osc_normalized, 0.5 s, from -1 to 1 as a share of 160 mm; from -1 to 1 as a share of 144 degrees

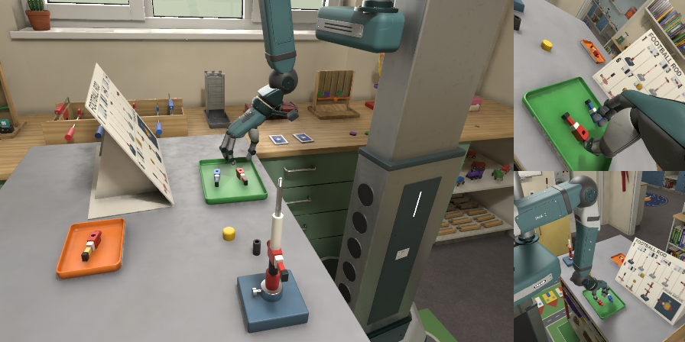R 109 412 864, 9 0 -100, -1 100 0, 33, tips 15 23 125, 24 71 126, 6 71 125. Base. Camera -687 735 1282, 80 -37 -47, -41 -91 4

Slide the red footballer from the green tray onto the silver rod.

[-0.003, -0.001, -0.158, -0.002, 0.005, -0.005, 0.31, 0.000, 0.000, 0.000, 0.000, 0.000, 0.000, 0.000, 0.000, 0.000, -0.001, 0.000, 0.000]
